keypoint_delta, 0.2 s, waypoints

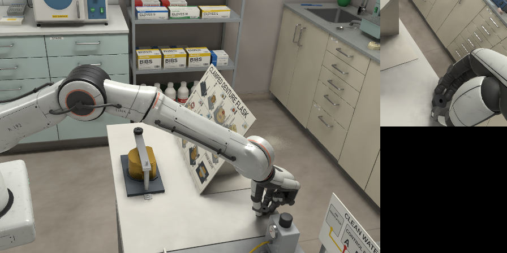R 266 797 861, 1 100 -1, 73 0 68, 22, tips 22 44 177, 34 89 178, 9 87 178, -14 57 89, -30 56 80. Base. Camera 824, 3 52 85, 100 -6 0

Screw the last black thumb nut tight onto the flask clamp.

R473480494512501509487501493t500511497i499495499m500493497r500500496l501501497 B500500500
